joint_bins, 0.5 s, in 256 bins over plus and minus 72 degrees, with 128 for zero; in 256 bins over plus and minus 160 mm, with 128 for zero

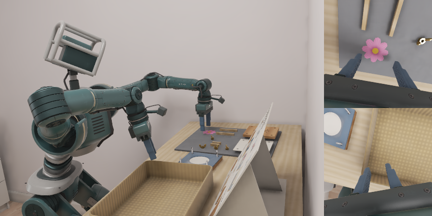R joints 139 56 -121 133 -77 74 61, 363 -199 117, 25 4 -97, 17 -98 0, 36. L joints 104 49 -107 77 -79 87 6, 536 336 44, -2 0 -100, -34 -94 1, 75. Torso joints 246. Base. Camera 563 -1142 493, -16 96 -22, 99 14 -9

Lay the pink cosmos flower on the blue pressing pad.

128 128 128 128 128 128 128 83 124 126 128 121 127 124 126 175 128 128 128 128
